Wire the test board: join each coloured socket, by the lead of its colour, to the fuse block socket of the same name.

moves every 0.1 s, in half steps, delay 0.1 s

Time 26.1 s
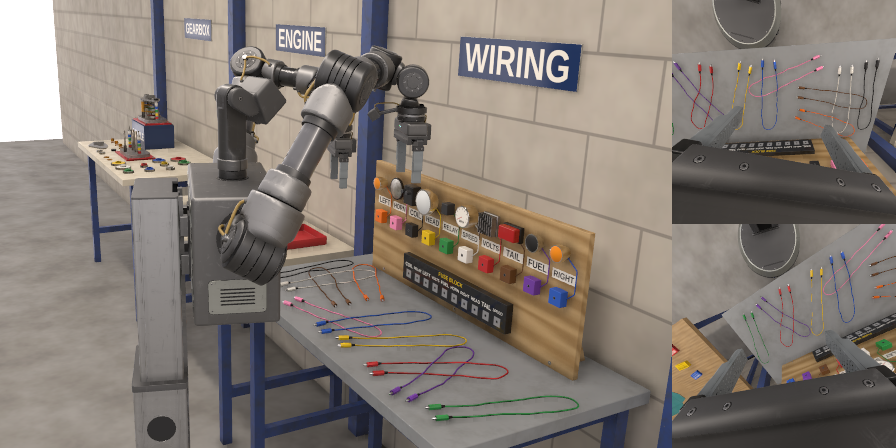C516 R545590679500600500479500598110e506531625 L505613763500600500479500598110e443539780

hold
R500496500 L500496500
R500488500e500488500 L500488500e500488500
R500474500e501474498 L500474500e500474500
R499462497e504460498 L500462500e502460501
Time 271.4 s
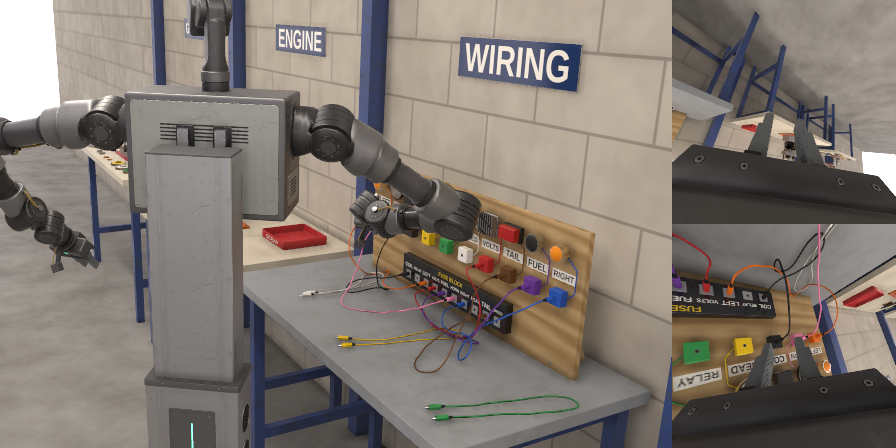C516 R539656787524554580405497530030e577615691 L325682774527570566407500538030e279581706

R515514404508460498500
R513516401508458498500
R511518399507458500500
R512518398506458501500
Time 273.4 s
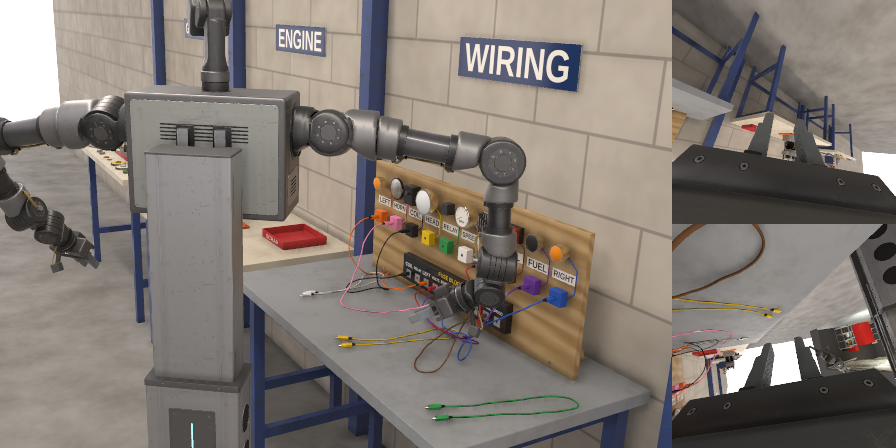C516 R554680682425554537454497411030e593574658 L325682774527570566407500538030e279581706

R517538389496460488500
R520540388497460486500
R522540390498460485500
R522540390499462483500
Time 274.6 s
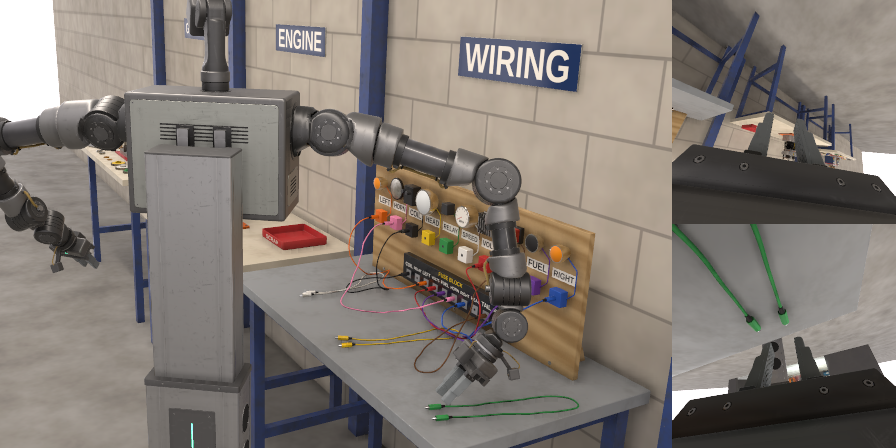C516 R564701623436576486521500402030e591586655 L325682774527570566407500538030e279581706

Re499500495
hold
hold
hold
R500506500
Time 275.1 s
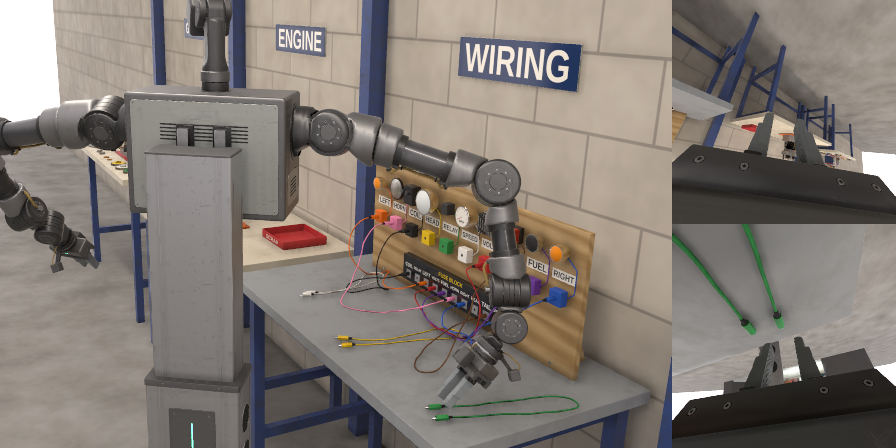C516 R565702622437577485523500403030e590587654 L325682774527570566407500537030e279581706

R500514500
R499526502500502500500
R499534502500504500500
R499538502
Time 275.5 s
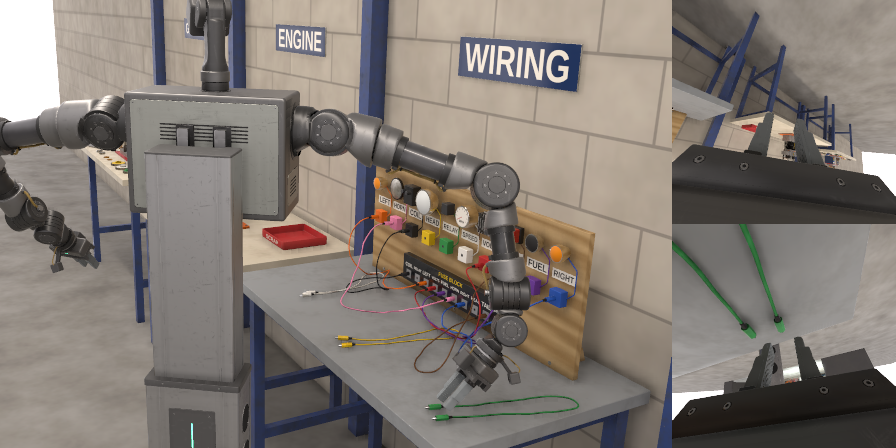C516 R565705622437577485523500403030e590589654 L325682774527571566407500537030e279581706

R500534500
R501524503
R499516502
hold
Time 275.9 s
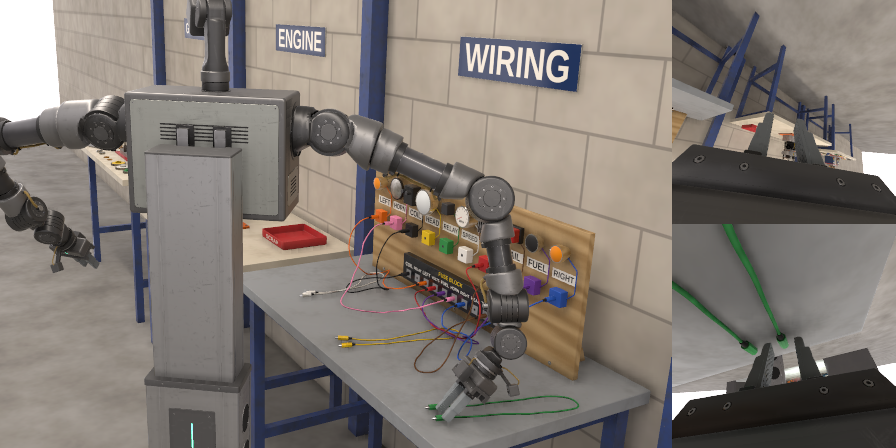C516 R564711622437576486521500402030e587596653 L325682774527570566407500538030e279581706

hold
hold
R500500500501502498470
hold
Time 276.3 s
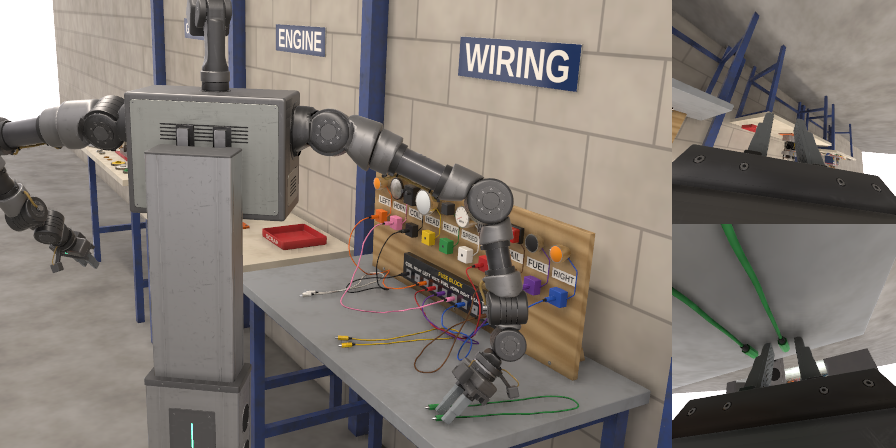C516 R565712622437576486521500402030e587597653 L325682774527570566407500537030e279581706

R500500500500500500500
hold
hold
hold
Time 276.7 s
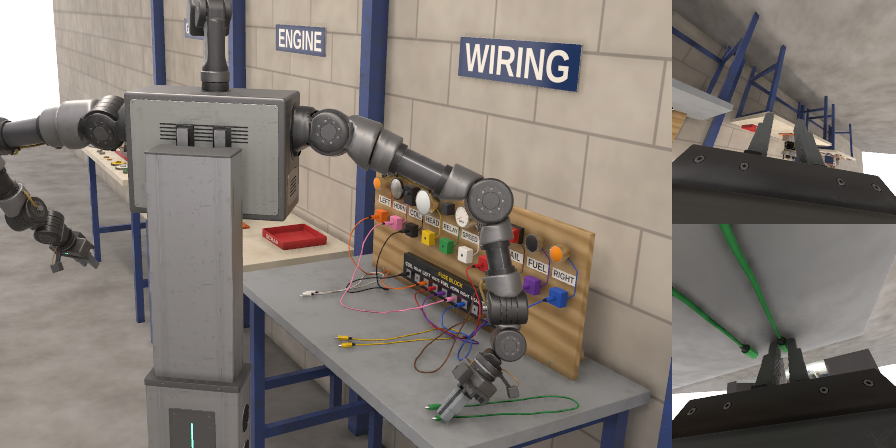C516 R565712622437577486521500402012e587597653 L325682774527570566407500537030e279581706

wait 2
R500490500
R499478502
R498462508500504500500
R494452518501508503500
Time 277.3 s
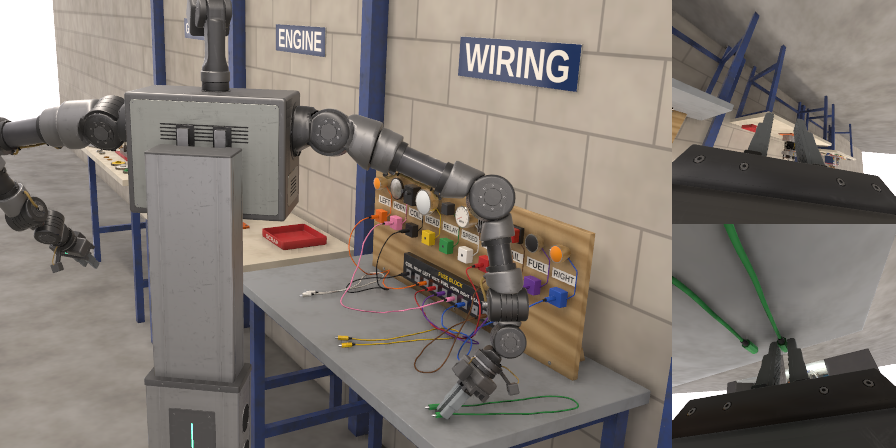C516 R564709623437577487521500402012e588595653 L325682774527570566407500537030e279581706

R488444535501516505500
R480444553501524510500
R475450573502532513500
R473458589503538514500
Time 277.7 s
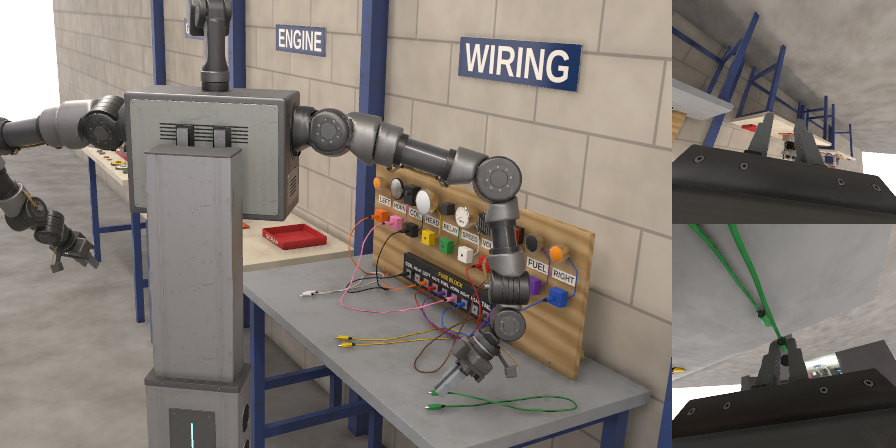C516 R562699630433574495509501400012e591585654 L325682774527570566407500537030e279581706

R474462598506540513500
R475462600506542513500
R480464600507542511500
R483464602506542510500
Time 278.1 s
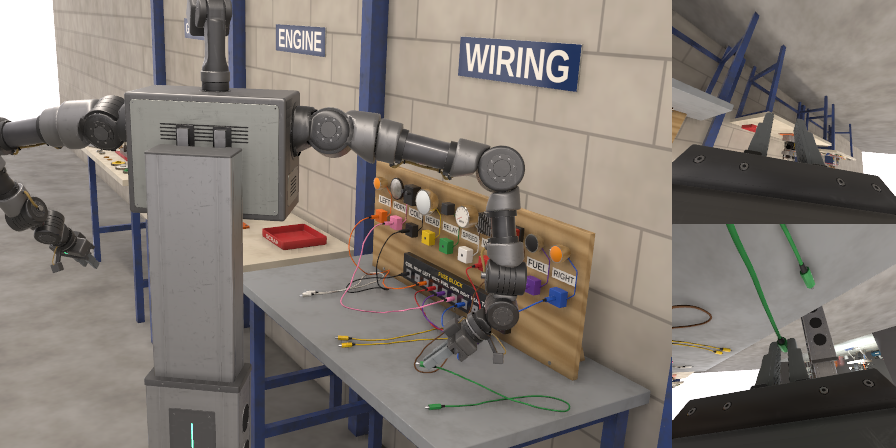C516 R557692649429568516482504402012e592579655 L325682774527570566407500537030e279581706

R488466602506542510500
R490466603507542509500
R492466603508544507500
R495466602508544507500
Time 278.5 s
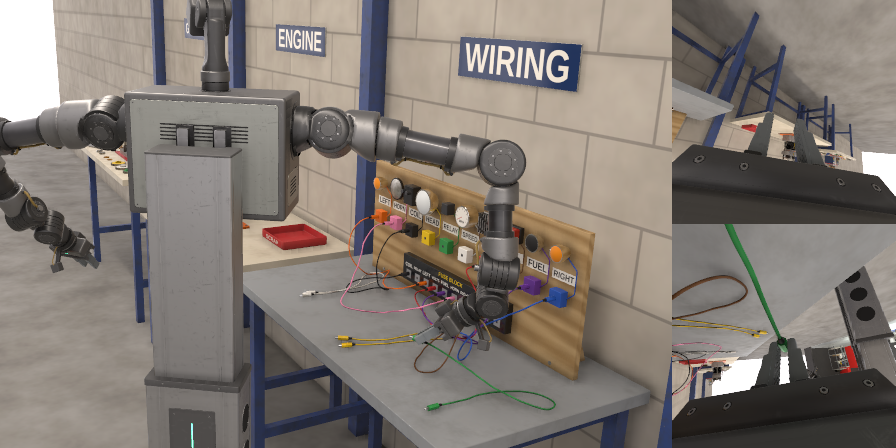C516 R554685669432563538455505411012e593576656 L325682774527570566407500537030e279581706

R499468599508544507500
R502470599506542506500
R507470597507542504500
R509472598505544503500
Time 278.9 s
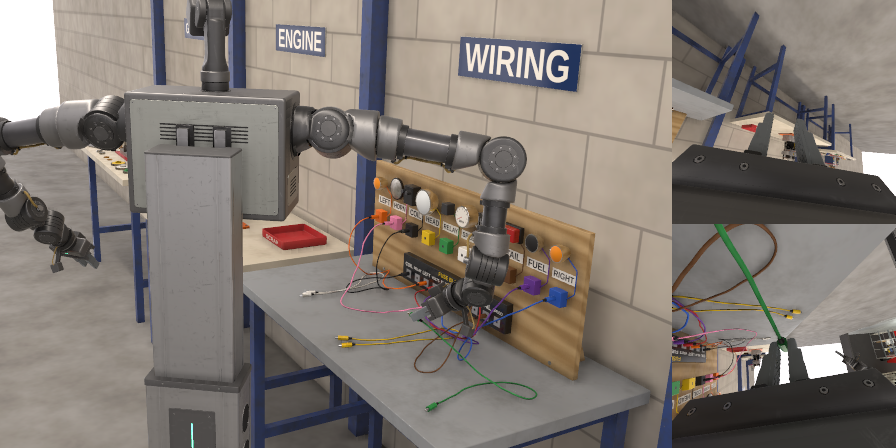C516 R554679689444559559431506428012e593574657 L325682774527570566407500537030e279581706

R511472595505544503500
R514472594503542502500
R517474589504542500500
R518476587503542499500
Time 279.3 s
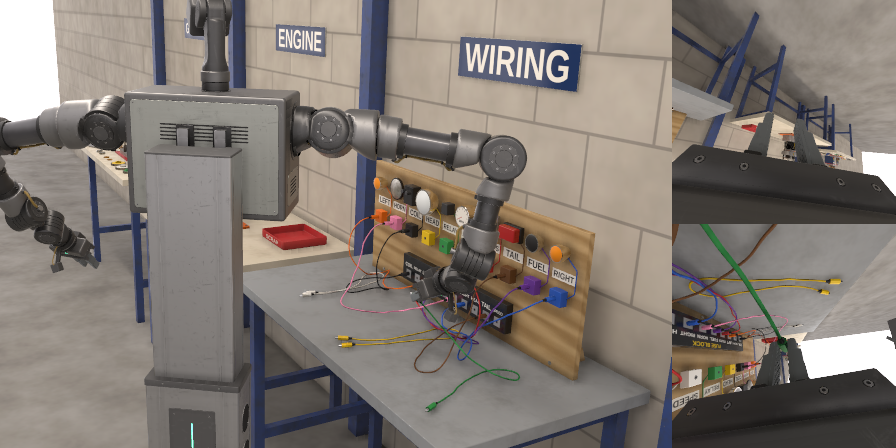C516 R557673708463556574413507451012e593573658 L325682774527570566407500537030e279581706

R517476585503544499500
R518476583500542500500
R518478579500542500500
R519482577500542500500
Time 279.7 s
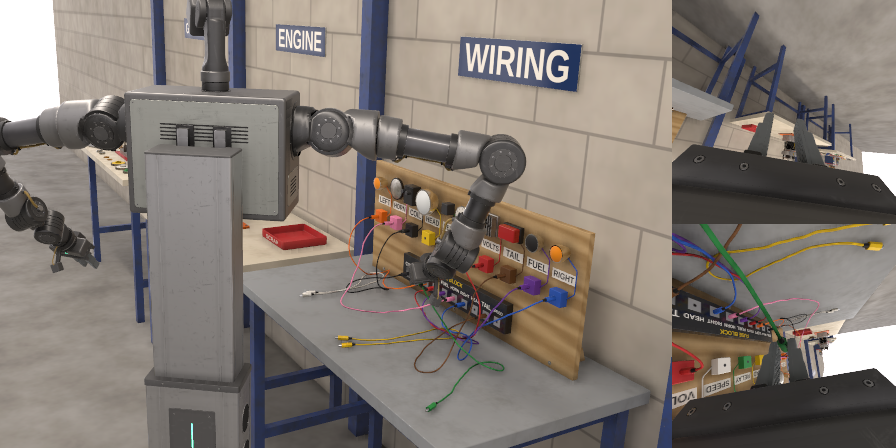C516 R560669725486555582403507478012e593574659 L325682774527570566407500537030e279581706

R519482574498544499500
R520484572497544501500
R518484567496542500500e496536519
R516486563495542501500
